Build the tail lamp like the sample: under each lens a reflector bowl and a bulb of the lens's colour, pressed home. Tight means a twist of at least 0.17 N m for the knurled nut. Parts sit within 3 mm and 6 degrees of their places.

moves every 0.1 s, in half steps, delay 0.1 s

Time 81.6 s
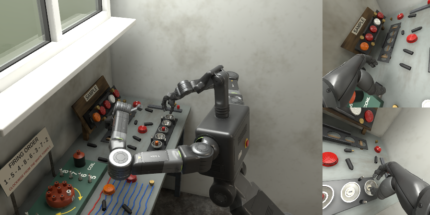C531 R520762686496600499439498579029t515525624i524569625m506569625r490540566l479539559e610716699 L453744599500600500553500415074t515498624i524409625m506409625r490460566l479461560e469712501

R510496552500540498500
R512498552500540498500
R512498552500540498500
R511498550500538498500
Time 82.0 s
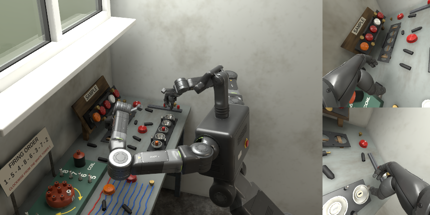C531 R522761697497600499463499593029t515525624i524569625m506569625r490540566l479539559e608715699 L453744599500600500553500415074t515498624i524409625m506409625r490460566l479461560e468713501

R511498550500538498500
R511500550500540498500
R510500552500540498500
R511502550500540498500
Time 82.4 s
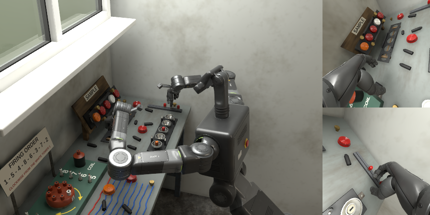C531 R524762708498600499490500600029t515525624i524569625m506569625r491540566l479539559e605716700 L453744599500600500553500415074t515498624i524409625m506409625r490460566l479461560e469713501

R511504550500540498500
R511508546502538498500
R507514532502528498500
R506518516502516498500
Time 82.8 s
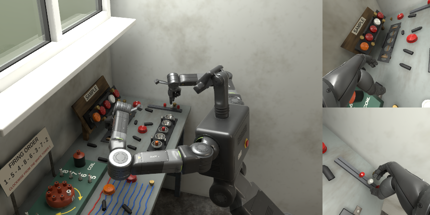C531 R526763719500600499518501598029t515525624i524569625m506569625r490540566l479539559e601716700 L453744599500600500553500415074t515498624i524409625m506409625r490460566l479461560e469713501

R504512504
R502504500500502500500
hold
hold
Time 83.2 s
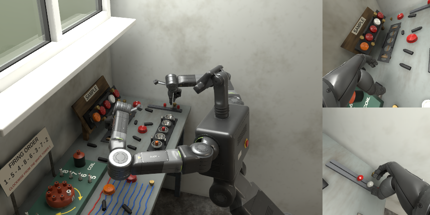C531 R527766722500600500526500597029t515525624i524569625m506569625r490540566l479539559e600717700 L453744599500600500553500415074t515498624i524409625m506409625r490460566l479461560e469713501

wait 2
R500496496
hold
R500496496
R500496496
